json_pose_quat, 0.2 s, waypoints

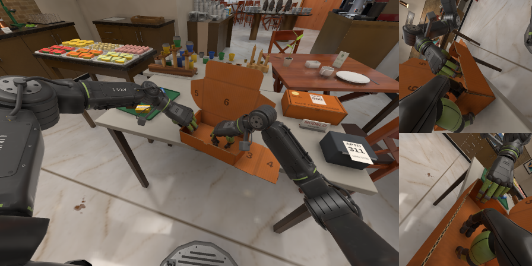R 505 -42 819, 15 -2 -99, 35 94 3, 25, tips 15 27 125, 24 67 126, 6 67 125, -10 40 66, -21 39 60. L 561 107 841, 34 -21 -92, 37 92 -7, 21, tips 15 -29 124, 24 -64 125, 6 -65 125, -10 -41 69, -21 -39 59. Base. Head 6 45. Camera 98 10 1284, 70 7 -71, 10 -99 0
{"right": {"position": [0.505, -0.042, 0.819], "rotation": [0.074, 0.178, 0.981, 0.001], "gripper": 0.025, "thumb": [0.015, 0.027, 0.125], "index": [0.024, 0.067, 0.126], "middle": [0.006, 0.067, 0.125], "ring": [-0.010, 0.040, 0.066], "little": [-0.021, 0.039, 0.060]}, "left": {"position": [0.561, 0.107, 0.841], "rotation": [0.191, 0.180, 0.962, -0.072], "gripper": 0.021, "thumb": [0.015, -0.029, 0.124], "index": [0.024, -0.064, 0.125], "middle": [0.006, -0.065, 0.125], "ring": [-0.010, -0.041, 0.069], "little": [-0.021, -0.039, 0.059]}, "base": [0.000, 0.000, 0.000], "head": [0.103, 0.786]}

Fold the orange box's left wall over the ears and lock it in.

{"right": {"position": [0.504, -0.045, 0.809], "rotation": [0.072, 0.163, 0.984, -0.008], "gripper": 0.028, "thumb": [0.015, 0.026, 0.125], "index": [0.025, 0.072, 0.126], "ring": [-0.010, 0.040, 0.065]}, "left": {"position": [0.554, 0.108, 0.830], "rotation": [0.181, 0.172, 0.966, -0.063], "ring": [-0.011, -0.045, 0.079], "little": [-0.021, -0.040, 0.059]}, "head": [0.101, 0.785]}
